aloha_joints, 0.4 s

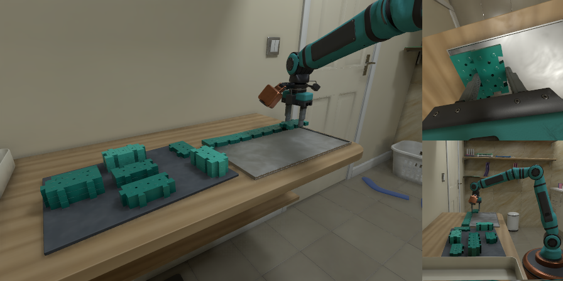R joints 22 13 96 0 71 -108, 719 -265 49, 0 0 -100, -100 6 0, 55. Camera 177 508 316, 77 -52 -36, -57 -82 -2
[0.383, 0.218, 1.682, 0.000, 1.238, -1.889, 0.50]

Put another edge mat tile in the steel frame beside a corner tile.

[0.382, 0.220, 1.688, 0.001, 1.233, -1.897, 0.42]
